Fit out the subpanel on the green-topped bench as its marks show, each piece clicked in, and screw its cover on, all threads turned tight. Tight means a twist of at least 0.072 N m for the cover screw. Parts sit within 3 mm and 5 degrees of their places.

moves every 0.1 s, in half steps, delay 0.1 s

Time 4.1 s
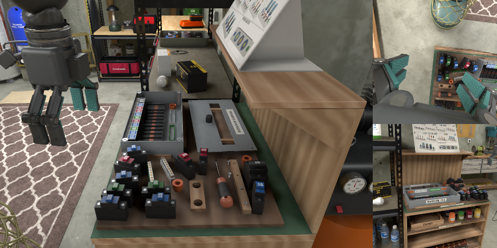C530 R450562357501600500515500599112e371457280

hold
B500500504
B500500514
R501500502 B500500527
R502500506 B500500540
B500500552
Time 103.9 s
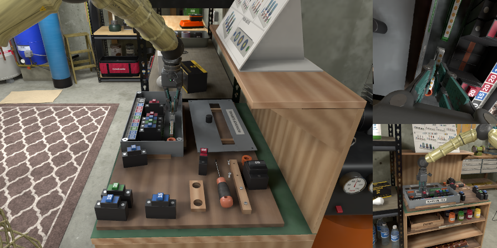C530 R488620496500600500400500497009e445502401

hold
R498504501
R496512501
R496520501
R497524503
R498520501
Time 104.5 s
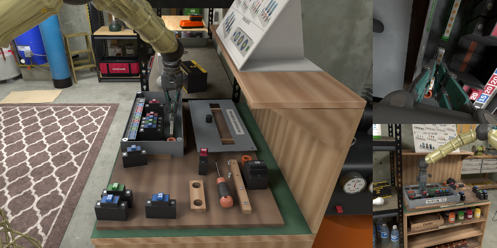C530 R488622496500600500400500497009e446503402

R500514500
hold
R500508500
hold
R500508500500500500500
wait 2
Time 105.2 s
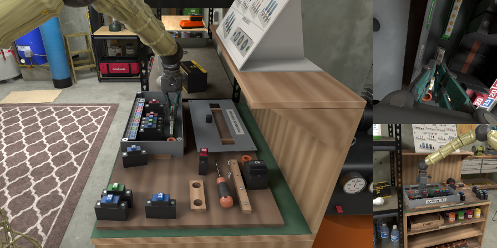C530 R488624496501600500400501497009e445504403

R500512500
R500516500
R500524500
R499532498
R499536498
R499536498
R499528498
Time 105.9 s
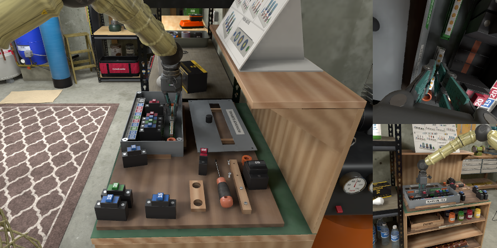C530 R488625496501600500400501497009e446505403

R499516498
R499508498
R499500498
R499498498
R499496498
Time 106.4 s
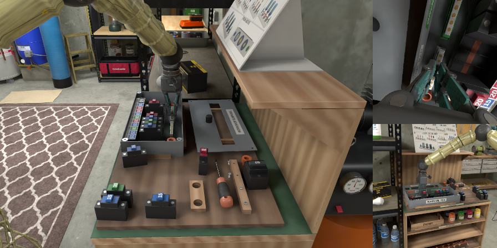C530 R488625496501600500400501497009e445504403

hold
hold
R499496498500500500510
R499496498500500500506
hold
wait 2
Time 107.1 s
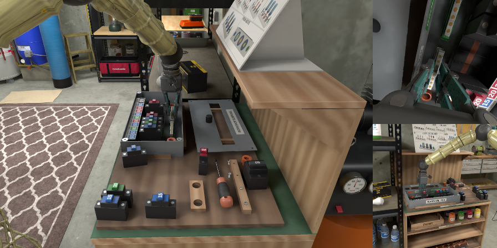C530 R488624496501600500400501497015e445503402

hold
hold
R501486502
R500472500500502500500e500490489
R504454486500510500500
R509446467498520501500
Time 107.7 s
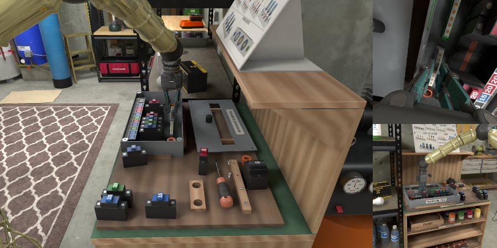C530 R488620496501600500400501499015e445502401

R518446438500536500500
R524458413501552502537
R530470398501562502500
R532480393498566501500
R531488396498566501500e488458449
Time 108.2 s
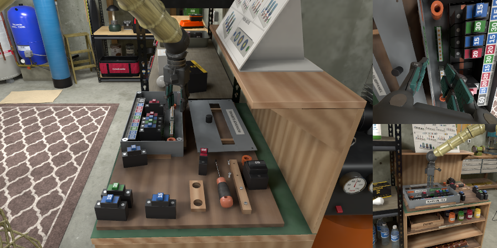C530 R494609475500600501409500541052e442489389

R531492396498564501500e490464448
R532498393498564501500e488468455
R532500393498564501500e486470460
R531500396498566501500e487472464
R531500396497566499500e488474466
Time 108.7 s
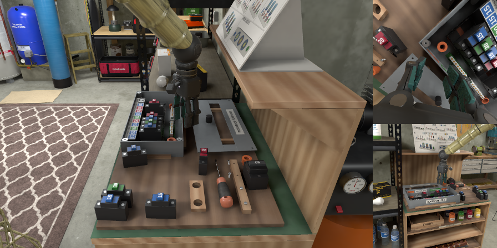C530 R503608446500600500449500586052e439479376

R531500396499564498500e487476471
R528506399500560500500e491482474
R526506412498554501500e495488480
R519510434498542501500
R512510462497524499500
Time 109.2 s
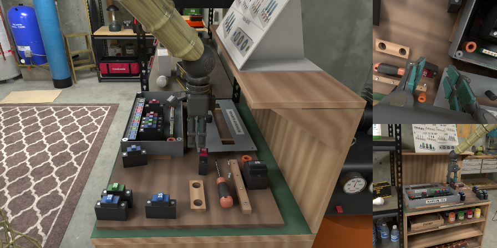C530 R510609420500600500502500600052e437473367

R505510483497510499500
R501506496500504500500
hold
R500502500
hold
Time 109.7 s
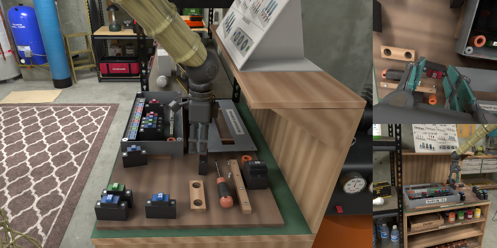C530 R512611416500600500511500599052e437473366

hold
hold
R498498501
hold
hold
R499504503
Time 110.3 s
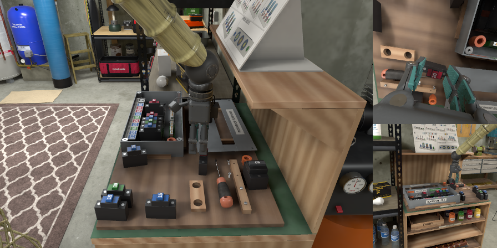C530 R511611416500600500510500599052e437473367

R501510504
R502520506500498500500
R501528504
R499528503
R498520501
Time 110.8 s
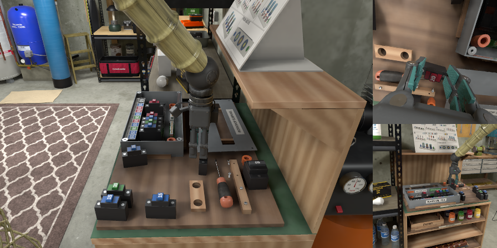C530 R512616417500600500509500600052e439476368

R498512501
R500506500
R500502500
R500500500499500498478
hold
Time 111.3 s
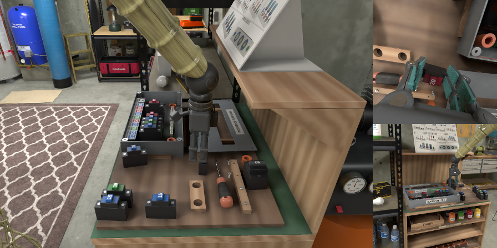C530 R512619417500600500510500600052e440477369

hold
R498500501
hold
hold
R498488501
R499472503
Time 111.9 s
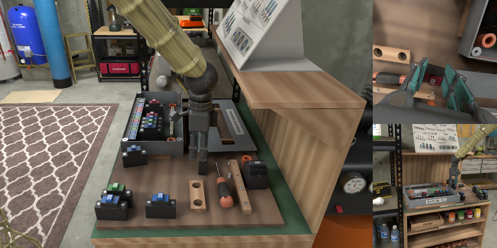C530 R512619417501600500510500600041e440477369

R495450510500494500500
R488432521500486500500
R476426540500472500500
R464432560498460501500e475476490
R456448573498450501500e484484497
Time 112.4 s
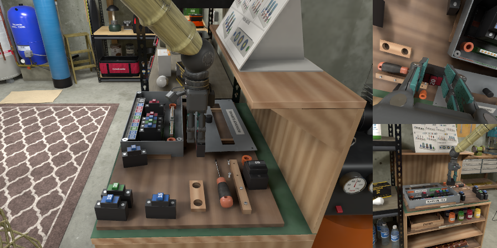C530 R508603423501600500494500600041e434471367

R452462581501444502500e489492504
R449474584501440502500e495498510
R447484585501440502500
R448492586502440499500
R450498586502440499500
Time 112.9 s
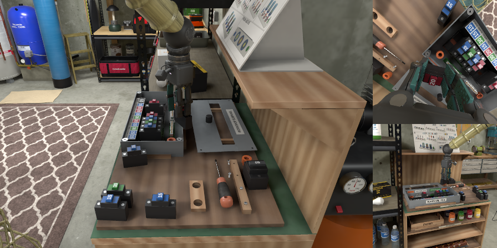C530 R495595445500600499444501583041e431469370

R448498586501440502500
R449500584501442502500
R449502584502442499500e514522527
R447502585502440499500
R450504581501442502500
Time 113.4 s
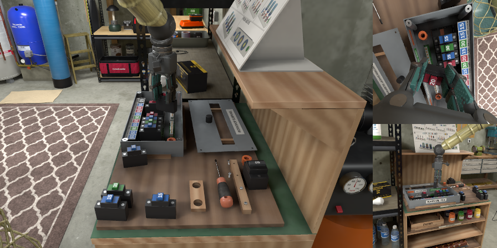C530 R481596468501600500408501540041e433473378

R452506579501446502500
R461510565500456500500
R472510546502468499500
R483510525503480501500
R493508511
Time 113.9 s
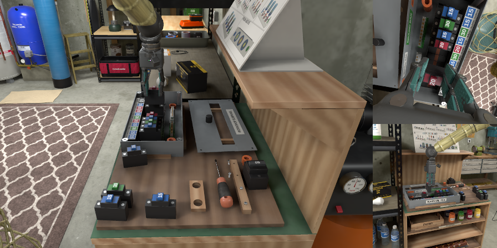C530 R471598485500600500400500499041e435480387

R499504503500498500500
R498502501
hold
hold
hold
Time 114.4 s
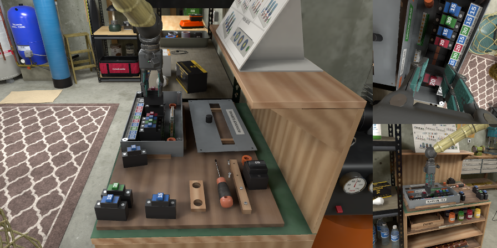C530 R470599486500600500400500497041e436481388

R498506501502500499500
R494512502
R494524502
R498538501
R500548500500498500500e515524512
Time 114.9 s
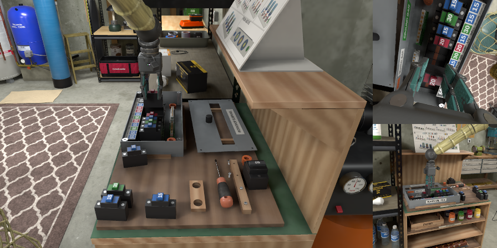C530 R470603486500600501400500498041e436481389

R498550501e515526512
R498544501e511522513
R498534501e506514511
R500520500e505510507
R500512500e503506503
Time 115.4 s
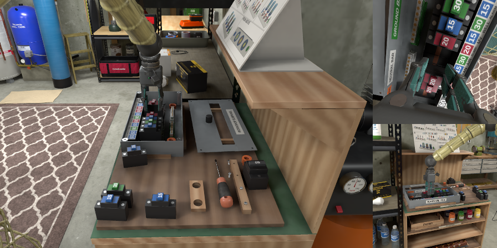C530 R470615486501600501400501497041e439487393

R498506501e504506501
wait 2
R498510501
R498516501
R498524501
R500532500
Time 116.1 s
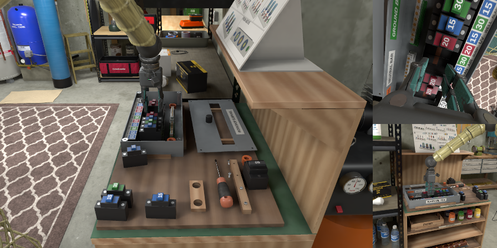C530 R470615486501600501400501497041e439488393

R498536501
hold
R498528501
R498516501
R498508501
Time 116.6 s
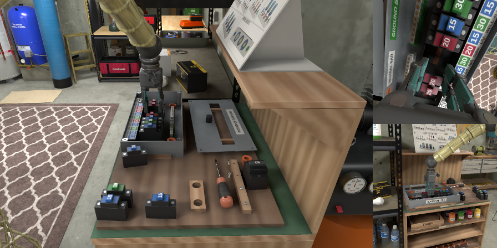C530 R470616486501600502400501497041e440488393

R498500501
R498498501
R498496501
hold
hold
R496496501496500501510
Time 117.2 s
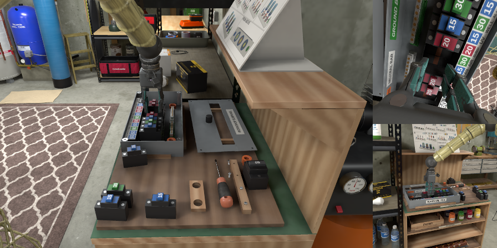C530 R470616486501600502400501497041e439487393

R496496501496500501507
hold
R500500500
hold
hold
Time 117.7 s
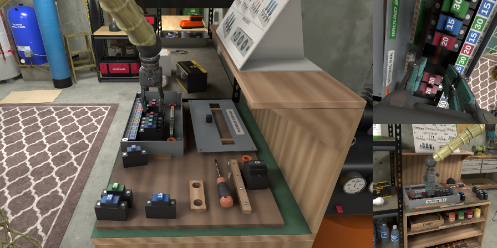C530 R470615486500600500400500497048e439488393

hold
R500488500
R501476497
R502472482
R503474461
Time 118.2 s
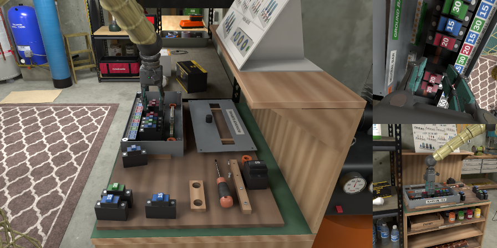C530 R470613486500600500400500497048e439486392

R510480433500502500500e504472439
R513486411e507472425
R515490399e505472418
R514494395500502500504e502474416
R514496395e502478416
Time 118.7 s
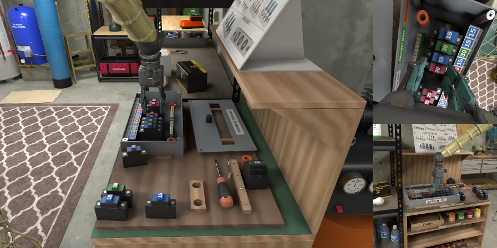C530 R473608467500600501400500498048e439479376

R514496395e500480417
R515498393498502501500e498484418
R516498395e496486418
R514500397e496490417
R514498397498502501500
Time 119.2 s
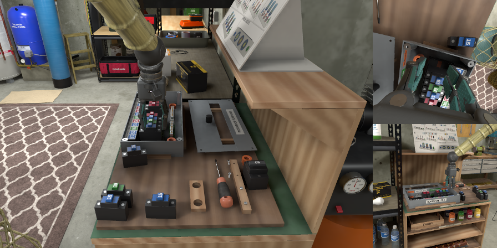C530 R477608438500600501400501499052e439474353

R516500395
R516498395
R514500395498502501500e488498413
R514500395e486502412
R516500395e482502413
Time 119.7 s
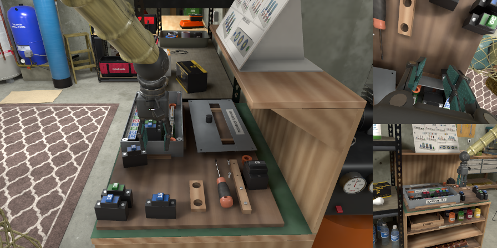C530 R481608410500600501400500501052e437472329

R516502397500502500500e481504416
R513504400e480506420
R513504404497502499500e478510425
R512506421e482510443
R509510442
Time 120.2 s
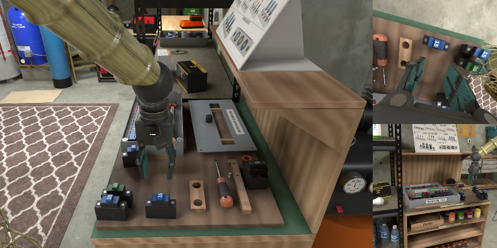C530 R485609382500600501400500502052e431475305

R504508469
R500508487
R501504497
R501502502
R501502502
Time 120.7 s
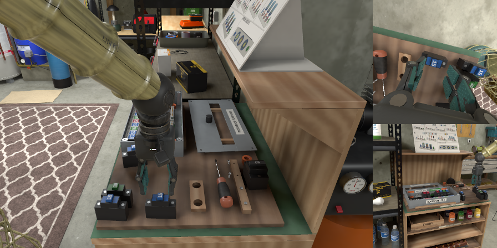C530 R486611373500600500400500503052e430476300

hold
hold
hold
R498498501
hold
hold
R499498503
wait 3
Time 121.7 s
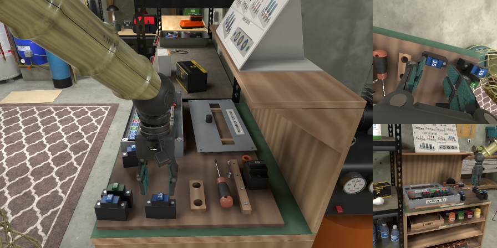C530 R486611373500600500400500503052e430476300

R501504502
R503510503
R506520504
R505526502
R503526501
R498522501
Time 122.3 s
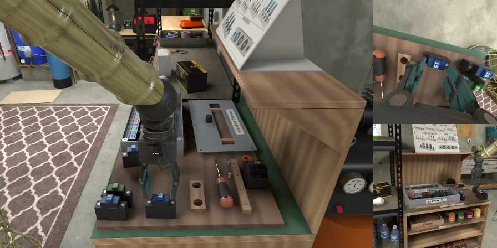C530 R487615374500600500400500503052e433478302

R499514503
R498508501
hold
hold
R499500503500500500478
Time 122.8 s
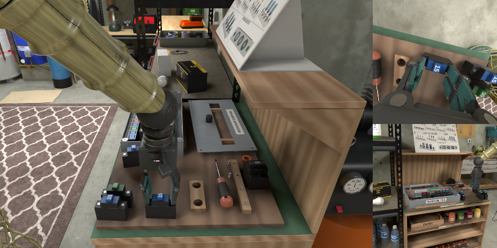C530 R487619374500600500400500503052e434479304

R499500503
hold
hold
hold
hold
R500486500
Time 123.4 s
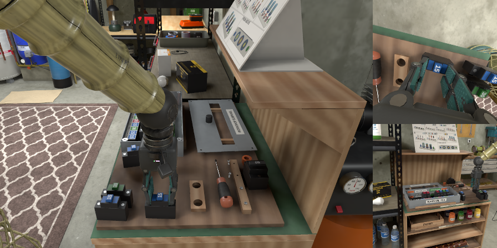C530 R487619374500600500400500503041e435479304

R499468503500502500500e486492484
R496442508500510500500e474480486
R495424517500520500500e465464498
R494422530500536500500e463454522
R489432542498550501500e467448546
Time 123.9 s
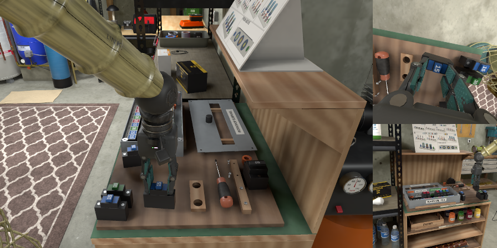C530 R487608375500600501401500510041e429474302

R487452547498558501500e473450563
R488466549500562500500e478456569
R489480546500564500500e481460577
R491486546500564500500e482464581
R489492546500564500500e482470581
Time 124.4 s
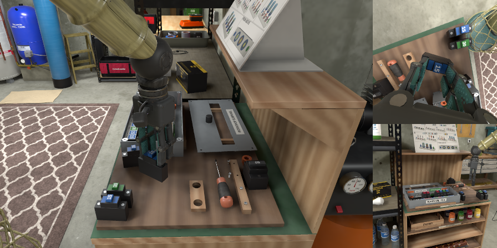C530 R484596387500600500420500560041e422462319

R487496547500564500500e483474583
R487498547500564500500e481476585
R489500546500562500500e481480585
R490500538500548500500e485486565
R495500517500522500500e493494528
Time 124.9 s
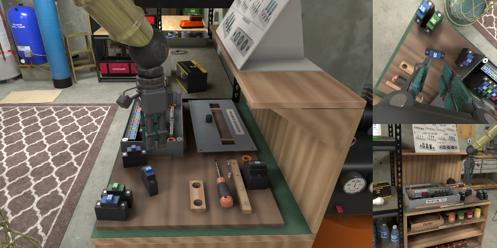C530 R481595399500600500468500595030e417454342

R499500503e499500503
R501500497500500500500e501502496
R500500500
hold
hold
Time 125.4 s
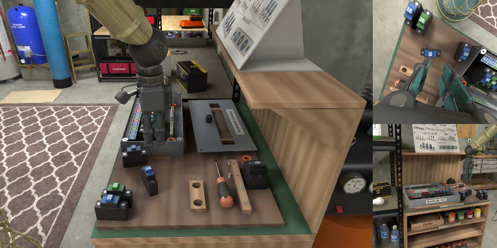C530 R481595401500600500478500598030e416454345

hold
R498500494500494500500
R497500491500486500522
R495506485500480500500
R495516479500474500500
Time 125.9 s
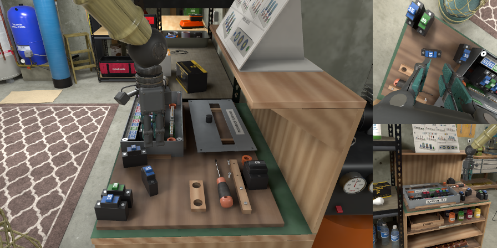C530 R480596400500600500473500596030e416454343

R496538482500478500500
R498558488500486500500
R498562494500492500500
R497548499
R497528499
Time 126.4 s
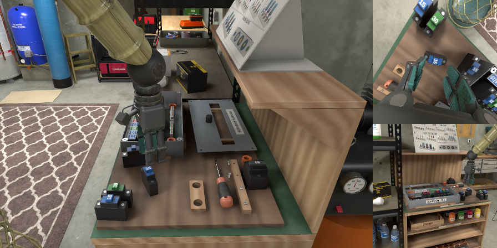C530 R480607396500600500458500591052e423459342

R498514501
hold
R501502502
R500500500
hold
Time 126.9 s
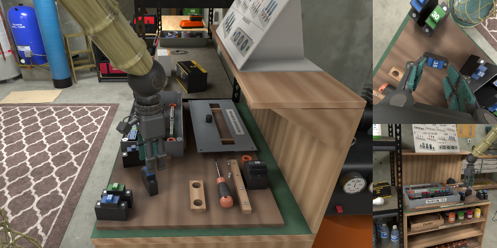C530 R480611396500600500457500591052e425460344

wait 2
R501504502
R503510501500498500500
R504520499e516514497
R502528499502498499500e519516500
R500528500e515514507
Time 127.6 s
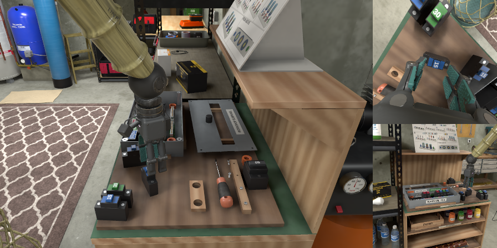C530 R480613396500600500457500590052e427462344

R500522500e512510511
R499514503e507506508
R499506503e504504505
R498502501e503502501
R500500500500500500478
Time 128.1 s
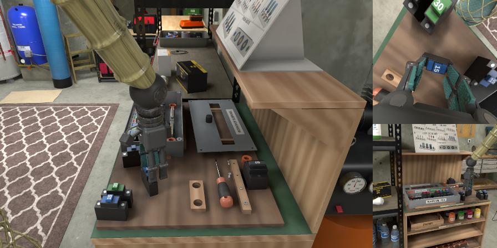C530 R480619396500600501456499590052e430464346

hold
hold
R498500501
hold
hold
R498488501
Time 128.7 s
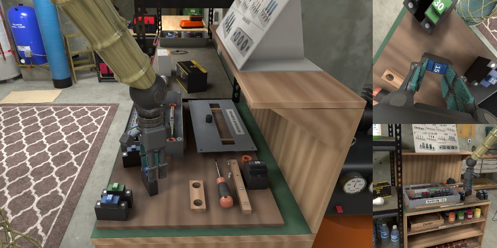C530 R480619396500600501456499590041e430465346

R498472501500502500500
R498446507500508500500
R496428514500516500500
R494424525498532501500
R492434537498546501500e453464534
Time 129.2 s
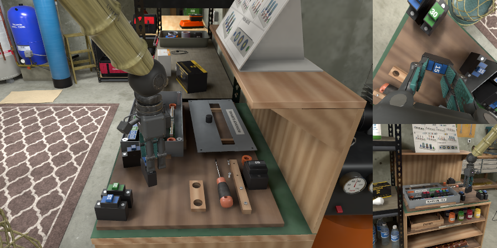C530 R480609397501600501462499592041e424459344

R492450543500556500500
R493466545500560500500
R493478545500562500500
R491486548500560500500
R489492546500560500500
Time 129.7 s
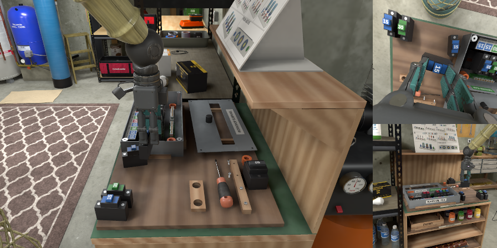C530 R478597408501600500512500599041e412452359

R491494546500560500500
R491496546500560500500e472502570
R490498544500560500500
R490500544500562500500
R491500546500562500500
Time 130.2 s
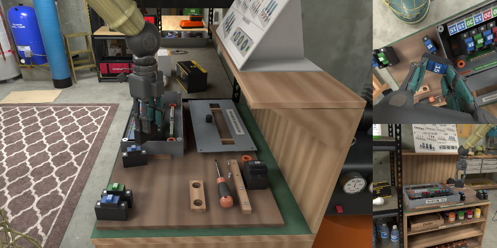C530 R475596421500600500564500577041e403451379

R489500546500560500500
R491502546500558500500
R492504543500558500500
R491506541500556500500e479514550
R491508535500546500500e497510522
